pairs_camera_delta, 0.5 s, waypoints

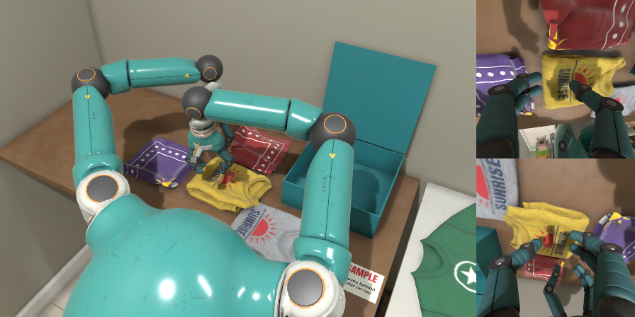R -69 24 1129, 8 63 77, -96 -15 22, 42, tips 0 -30 146, 12 29 147, -12 29 146. L -65 -34 1240, 4 85 53, 84 25 -47, 42, tips 0 30 145, 12 -29 147, -12 -29 146. Base. Camera 897, 0 -74 -68

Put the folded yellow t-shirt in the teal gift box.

R: position x=-53 y=+23 z=+61 rotation rx=-3.3 ry=+14.6 rz=+9.4 grip=+1 thumb thumb_x=+0 thumb_y=+0 thumb_z=+0 index index_x=+0 index_y=+0 index_z=+0 middle middle_x=+0 middle_y=+0 middle_z=+0 | L: position x=-1 y=+20 z=+19 rotation rx=+0.0 ry=+0.0 rz=-0.1 grip=-1 thumb thumb_x=+0 thumb_y=+0 thumb_z=+0 index index_x=+0 index_y=+0 index_z=+0 middle middle_x=+0 middle_y=+0 middle_z=+0
